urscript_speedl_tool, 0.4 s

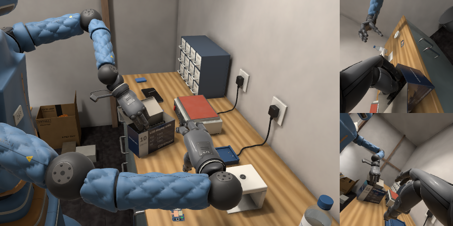R 55 453 572, -18 71 69, -10 -71 70, 88, tips 17 -6 124, 28 99 125, 6 99 125, -17 99 121. L -87 554 819, 37 92 16, -57 9 82, 5, tips 17 -36 124, 24 -58 125, 6 -57 124, -13 -41 61. Camera 1438, 2 51 86, 100 -3 0

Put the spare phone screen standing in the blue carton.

speedl(in_tool([0.000, 0.000, 0.000, 0.00, 0.00, 0.00]), a=5) # right
rq_move(22) # right
set_thumb([0.000, 0.000, 0.000]) # right
set_index([0.000, 0.000, 0.000]) # right
set_middle([0.000, 0.000, 0.000]) # right
set_ring([0.000, 0.000, 0.000]) # right
speedl(in_tool([-0.044, -0.027, -0.134, 0.00, 0.00, 0.00]), a=5) # left
rq_move(198) # left
set_thumb([0.000, 0.028, 0.000]) # left
set_index([0.003, -0.026, 0.000]) # left
set_middle([0.000, -0.031, 0.000]) # left
set_ring([0.001, -0.001, 0.008]) # left
